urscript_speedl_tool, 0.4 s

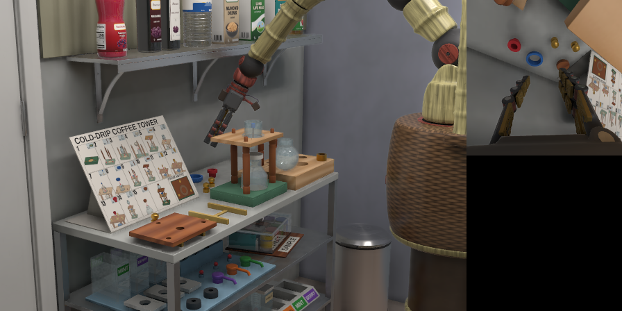R -73 497 2291, -48 88 -2, 2 -1 -100, 60. Base. Camera 657, 0 24 97, 100 0 0

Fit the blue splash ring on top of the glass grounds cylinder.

speedl(in_tool([0.015, -0.067, 0.195, 0.06, 0.27, 0.12]), a=5)
rq_move(103)
set_base([0.000, 0.000, 0.000])
